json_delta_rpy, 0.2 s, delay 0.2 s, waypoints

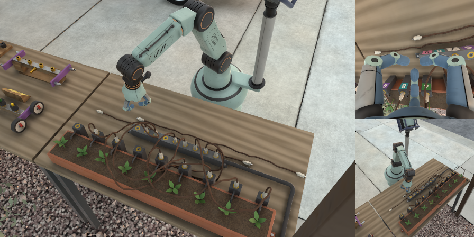R 425 -199 1003, -16 -17 -97, 64 73 -23, 23, tips 0 -19 133, 16 10 133, -17 9 132. Base. Camera 1097 352 1908, -57 -30 -77, -43 90 -3

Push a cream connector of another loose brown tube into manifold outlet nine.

{"arm": {"position": {"x": -16.6, "y": 14.5, "z": -12.7}, "rotation": {"roll": -3.7, "pitch": 3.5, "yaw": 11.4}, "grip": 0.17, "thumb": {"thumb_x": 0.0, "thumb_y": 0.1, "thumb_z": 0.0}, "index": {"index_x": -0.2, "index_y": -0.1, "index_z": -0.1}, "middle": {"middle_x": 0.2, "middle_y": -0.2, "middle_z": -0.1}}, "base": {"forward": 0.0, "left": 0.3, "turn_left": 0.0}}
